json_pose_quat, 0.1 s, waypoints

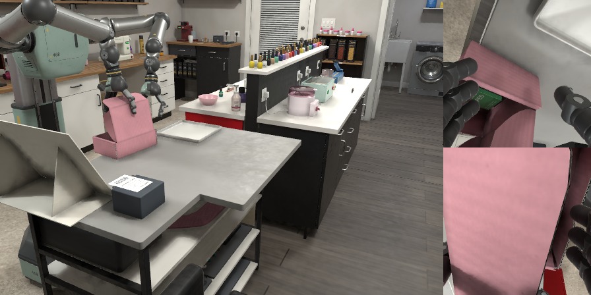R 474 -47 172, 16 1 -99, -99 -3 -16, 99, tips 0 -59 145, 23 57 147, 0 57 147, -23 57 147. L 479 136 116, 16 -36 -92, 92 40 1, 73, tips 0 46 145, 23 -45 147, 0 -45 147, -23 -45 147. Base. Camera 1508 -1204 588, -41 84 -36, 90 44 1
{"right": {"position": [0.474, -0.047, 0.172], "rotation": [0.057, -0.716, 0.694, -0.055], "gripper": 0.099, "thumb": [0.000, -0.059, 0.145], "index": [0.023, 0.057, 0.147], "middle": [0.000, 0.057, 0.147], "ring": [-0.023, 0.057, 0.147]}, "left": {"position": [0.479, 0.136, 0.116], "rotation": [0.170, 0.539, 0.818, -0.106], "gripper": 0.073, "thumb": [0.000, 0.046, 0.145], "index": [0.023, -0.045, 0.147], "middle": [0.000, -0.045, 0.147], "ring": [-0.023, -0.045, 0.147]}, "base": [0.000, 0.000, 0.000]}

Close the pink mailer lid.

{"right": {"position": [0.473, -0.048, 0.172], "gripper": 0.098, "thumb": [0.000, -0.059, 0.144], "index": [0.023, 0.058, 0.147], "middle": [0.000, 0.058, 0.147]}, "left": {"position": [0.485, 0.127, 0.105], "rotation": [0.201, 0.603, 0.754, -0.167], "gripper": 0.103, "thumb": [0.000, 0.062, 0.145], "index": [0.023, -0.061, 0.147], "middle": [0.000, -0.061, 0.147], "ring": [-0.023, -0.061, 0.147]}}
